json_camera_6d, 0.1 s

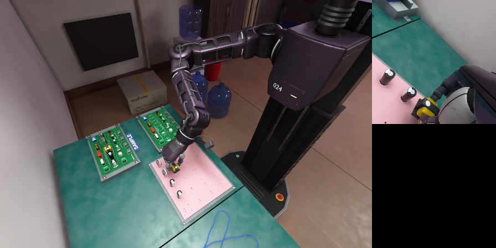R -40 150 642, -1 69 72, -84 39 -38, 11, tips 13 23 104, 13 55 105, 6 38 53, -8 34 48, -18 34 43. Base. Camera 640, 1 -69 -73
{"arm": {"position": [-0.040, 0.150, 0.642], "rotation": [0.547, 0.608, -0.576, -0.837, 0.390, -0.384], "gripper": 0.011, "thumb": [0.013, 0.023, 0.104], "index": [0.013, 0.055, 0.105], "middle": [0.006, 0.038, 0.053], "ring": [-0.008, 0.034, 0.048], "little": [-0.018, 0.034, 0.043]}, "base": [0.000, 0.000, 0.000]}

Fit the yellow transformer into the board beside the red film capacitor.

{"arm": {"position": [-0.057, 0.112, 0.678], "rotation": [0.547, 0.609, -0.575, -0.837, 0.393, -0.381], "gripper": 0.000, "thumb": [0.013, 0.034, 0.102], "index": [0.014, 0.045, 0.102], "middle": [0.006, 0.038, 0.053], "ring": [-0.008, 0.035, 0.047], "little": [-0.018, 0.034, 0.043]}, "base": [0.000, 0.000, 0.000]}
